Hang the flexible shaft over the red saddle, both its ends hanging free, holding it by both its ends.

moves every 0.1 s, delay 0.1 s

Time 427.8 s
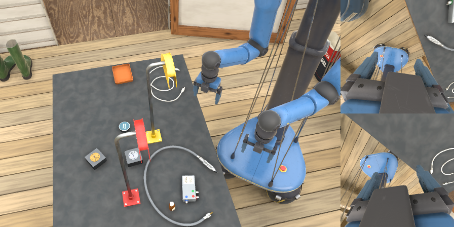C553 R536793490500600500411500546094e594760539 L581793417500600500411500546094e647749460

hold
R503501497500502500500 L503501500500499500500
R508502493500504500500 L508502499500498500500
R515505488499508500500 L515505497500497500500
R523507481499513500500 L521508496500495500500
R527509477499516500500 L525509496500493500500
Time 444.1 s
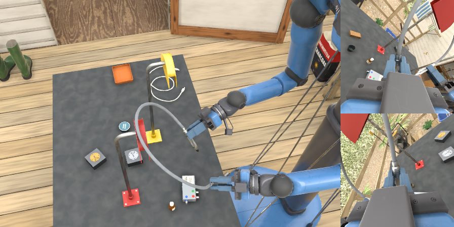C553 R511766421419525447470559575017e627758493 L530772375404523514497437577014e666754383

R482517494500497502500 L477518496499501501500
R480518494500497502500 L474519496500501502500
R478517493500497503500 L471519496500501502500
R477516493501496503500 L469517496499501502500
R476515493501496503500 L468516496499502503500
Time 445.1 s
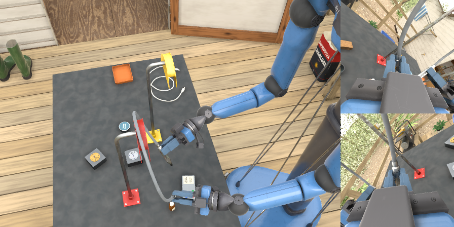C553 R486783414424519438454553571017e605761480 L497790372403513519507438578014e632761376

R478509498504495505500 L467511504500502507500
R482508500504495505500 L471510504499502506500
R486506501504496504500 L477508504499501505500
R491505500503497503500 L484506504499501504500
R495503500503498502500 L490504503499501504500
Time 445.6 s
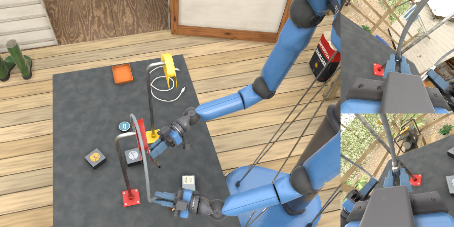C553 R475788413428517432444545570017e592759476 L481796373402502522516439577014e610757372

R498501501502499501500 L495501501
hold
hold
hold
hold
R501500500500500500540 L500499501500499500540
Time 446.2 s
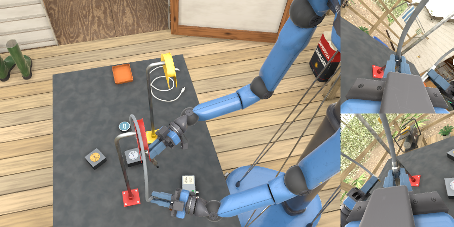C553 R474788413429517432443542570017e590758476 L479796374403500523518440578014e604756372

R501500500500500500540 L500499501500499500540
R500499500500500500540 L501500500500500500540
R500499500500500501540 L501500500500501500540
R501499500500499501533 L501500500500500500527
R501500500
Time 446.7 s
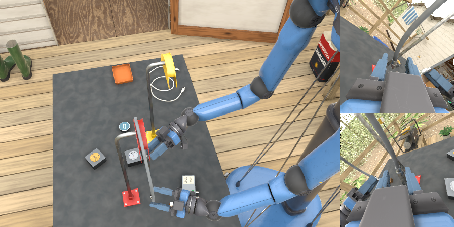C553 R474788413429517432443542570048e590758476 L479796374403500522518439578054e604756372

R500500500 L500500500
hold
R502499502 L503499499
R507499506 L509499498
R513497512 L518500496
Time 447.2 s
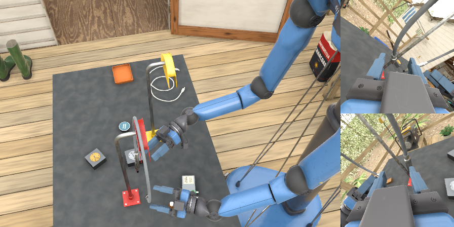C553 R475788414429517431442542570060e590758476 L480796374402500522518440578060e605756372

R520494518 L527499494
R526493521500500500534 L534498495500500500534
R528493521 L536496496
R533493519 L538494499
R540493518 L543491502
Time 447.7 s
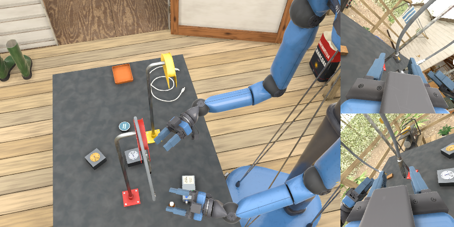C553 R487785424429517431442542570068e604760480 L496795371402500522517439578061e621760374

R544492517 L547489504
R546491515 L548486506
R541492511 L541487506
R529495508 L529491505
R516497504 L516495503
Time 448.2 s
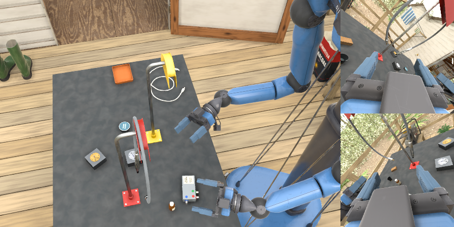C553 R511781432429517432442542570094e628759485 L520789374402500522517439578094e647760380

hold
hold
hold
hold
hold
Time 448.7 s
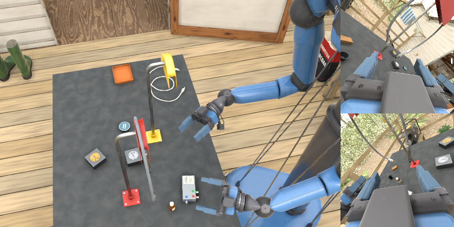C553 R513781433429517431442542570094e632757485 L522789374402500522517439578094e651759382

hold
hold
L500500500
hold
R500500500
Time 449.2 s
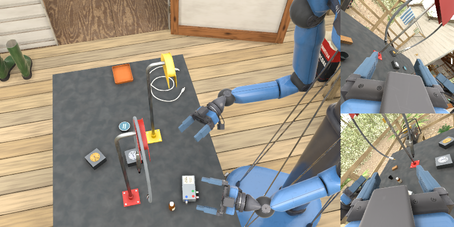C553 R513781433429517431442542570094e632758485 L522789374402500522518439578094e651759382

hold
hold
hold
hold
hold
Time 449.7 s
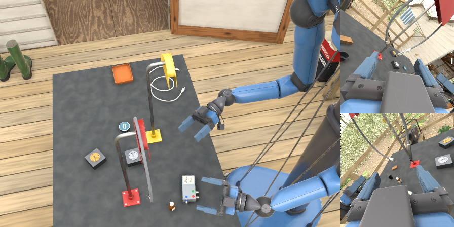C553 R513781433429517431442542570094e632758485 L523789374402500522518439578094e651759382

hold
hold
hold
hold
hold
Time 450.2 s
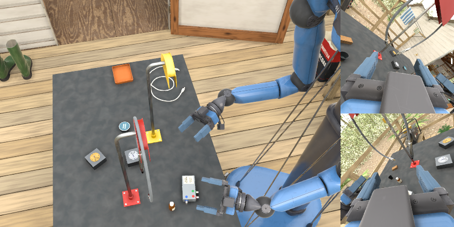C553 R513781433429517431442542570094e632758485 L522789374402500522517439578094e651759382

hold
hold
hold
hold
hold
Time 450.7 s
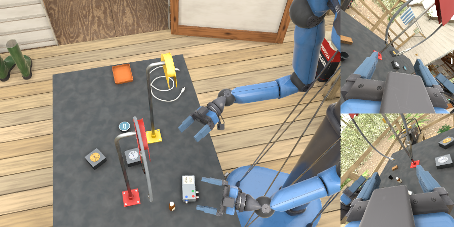C553 R513781433429517431442542570094e632758485 L522789374402500522517439578094e651759382

hold
hold
hold
hold
hold
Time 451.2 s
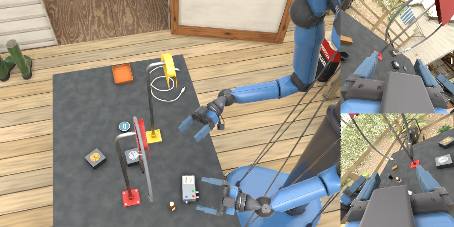C553 R513781433429517431442542570094e632758485 L522789374402500522517439578094e651759382

hold
hold
hold
hold
hold
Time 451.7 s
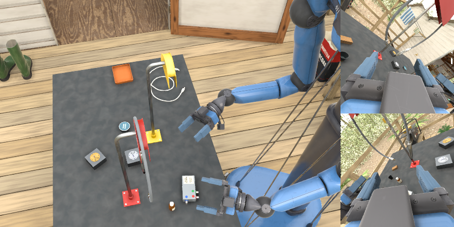C553 R513781433429517431442542570094e632758485 L522789374402500522517439578094e651759382

hold
hold
hold
hold
hold
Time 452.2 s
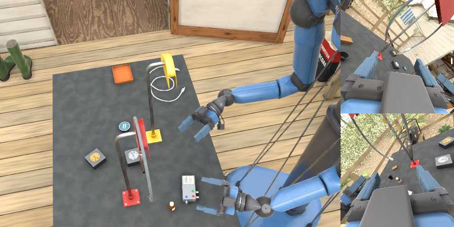C553 R513781433429517431442542570094e632758485 L522789374402500522517439578094e651759382

hold
hold
hold
hold
hold
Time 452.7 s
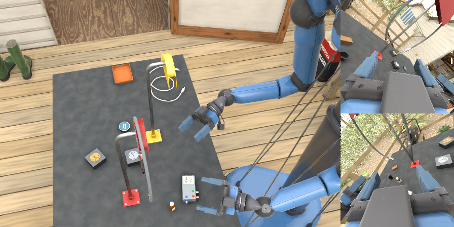C553 R513781433429517431442542570094e632758485 L522789374402500522517439578094e651759382

hold
hold
hold
hold
hold
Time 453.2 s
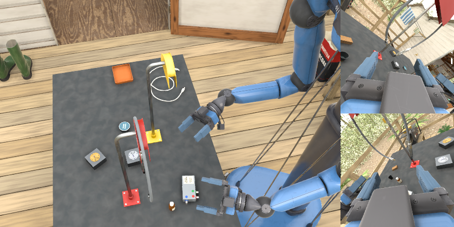C553 R513781433429517431442542570094e632758485 L522789374402500522517439578094e651759382

hold
hold
hold
hold
hold
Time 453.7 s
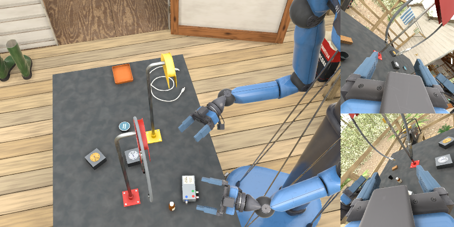C553 R513781433429517431442542570094e632758485 L522789374402500522517439578094e651759382

done
